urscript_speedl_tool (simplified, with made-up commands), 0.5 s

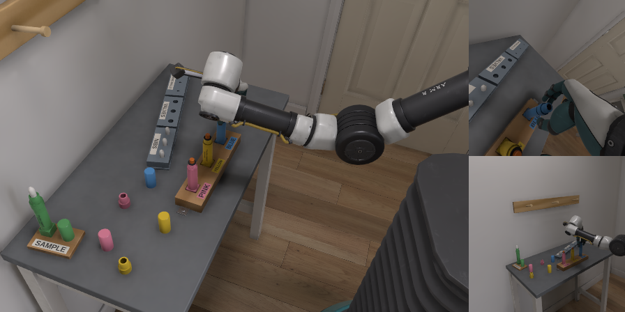R 6 710 856, 0 100 -1, 18 1 98, 36, tips 15 21 125, 24 72 125, 6 73 126, -10 41 65, -22 40 58. Base. Camera 833, 4 71 71, 100 -5 0

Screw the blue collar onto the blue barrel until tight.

speedl(in_tool([-0.001, 0.003, 0.000, 0.00, 0.00, -2.01]), a=5)
rq_move(159)
set_thumb([0.000, 0.000, 0.000])
set_index([0.000, 0.000, 0.000])
set_middle([0.000, 0.000, 0.000])
set_ring([0.000, 0.000, 0.000])
set_little([0.001, -0.002, 0.003])
set_base([0.000, 0.000, 0.000])
